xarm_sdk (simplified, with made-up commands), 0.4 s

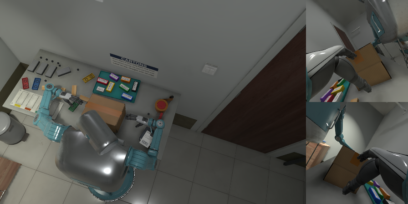R 354 -98 138, -15 70 -70, 14 72 68, 96, tips 15 -12 123, 22 106 124, 4 106 125. L 352 347 138, -14 -70 -70, -14 72 -68, 96, tips 15 12 123, 21 -106 124, 5 -106 125. Base. Camera -159 -287 1758, 41 5 -91, 30 -95 8
right.set_servo_cartesian([354.0, -97.7, 138.4, 135.8, -12.0, -179.7])
right.set_gripper_position(850)
right.move_thumb(15.2, -12.5, 122.9)
right.move_index(21.5, 105.8, 124.1)
right.move_middle(3.8, 105.8, 125.2)
left.set_servo_cartesian([351.9, 346.8, 137.9, -135.9, -11.7, -179.8])
left.set_gripper_position(850)
left.move_thumb(15.2, 12.3, 123.0)
left.move_index(20.9, -106.2, 124.0)
left.move_middle(4.6, -106.5, 125.2)
base.move(0.0, 0.0, 0.0)

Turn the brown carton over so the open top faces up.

right.set_servo_cartesian([353.5, -76.2, 93.6, 136.1, -12.1, -179.9])
right.move_thumb(15.3, -12.7, 123.5)
right.move_index(21.4, 106.0, 124.7)
right.move_middle(3.8, 106.0, 125.2)
left.set_servo_cartesian([352.2, 324.8, 93.2, -135.9, -11.8, -179.8])
left.move_thumb(15.1, 12.3, 123.0)
left.move_index(20.9, -106.2, 124.1)
left.move_middle(4.6, -106.7, 125.3)
